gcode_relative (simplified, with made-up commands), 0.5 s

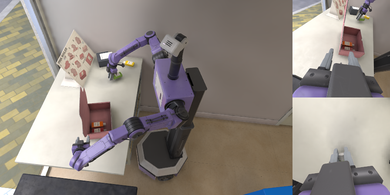R 440 -408 44, 24 10 -97, 37 -93 0, 19. L 630 224 204, -2 -86 -50, -100 2 0, 50. Base. Camera 409 857 1394, -14 -60 -79, -98 17 5

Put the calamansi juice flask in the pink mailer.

T1 G91 G1 X0.1 Y-0.6 Z57.6 A0.2 B-0.1 C0.1 S9.6
